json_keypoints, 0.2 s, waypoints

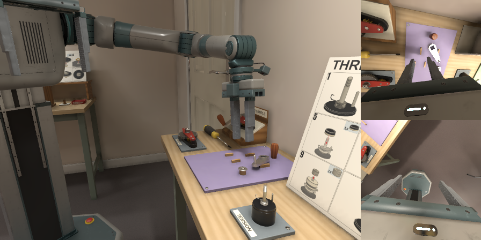R 442 -23 286, 0 0 -100, 0 -100 0, 128. L 694 377 65, 11 -10 -99, 93 -35 14, 42. Base. Camera 958 -209 289, -64 73 -26, 76 65 -4
{"right": {"points": [442.1, -23.0, 406.3, 441.9, 50.7, 286.1, 441.9, -97.3, 286.5]}, "left": {"points": [680.3, 388.8, 184.0, 722.5, 366.0, 69.7, 664.9, 388.0, 61.0]}, "base": [0.0, 0.0, 0.000]}

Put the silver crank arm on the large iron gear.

{"right": {"points": [442.0, -23.3, 406.0, 441.9, 50.6, 286.0, 441.8, -97.4, 286.1]}, "left": {"points": [722.6, 398.6, 183.9, 769.7, 382.0, 70.4, 708.4, 387.7, 61.2]}}
